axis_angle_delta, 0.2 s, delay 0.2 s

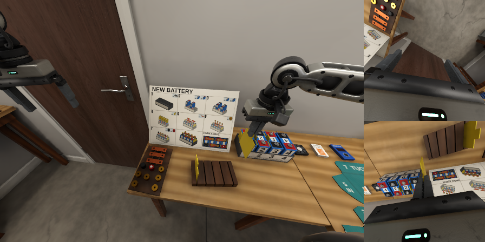R 361 -307 218, 0 0 -100, 24 97 0, 2. L 490 320 322, 0 0 -100, 0 100 0, 110. Base. Camera 122 -14 534, 73 -13 -67, -17 -98 0

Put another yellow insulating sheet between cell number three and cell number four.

right position: 1.7 -11.4 1.7; rotation: -0.08 0.04 -1.00 2.3; gripper: 0.0
left position: 0.0 0.0 0.0
base: 0.0 0.0 0.0
